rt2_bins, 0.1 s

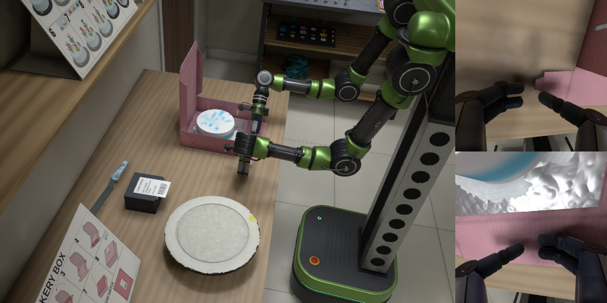R 532 -42 4, 0 20 -98, 2 -98 -20, 19, tips 0 -19 129, 12 18 130, -12 17 130. L 525 186 19, 0 -13 -99, 3 -99 13, 20, tips 0 19 129, 12 -18 130, -12 -18 130. Base. Camera 360 1401 1221, 14 -72 -68, -97 -24 5

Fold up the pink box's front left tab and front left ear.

0 128 128 128 128 128 128 207 128 128 128 128 128 128 128 128 128 128 126 126 118 126 130 215 128 128 128 128 128 128 128 128 128 128 128 128
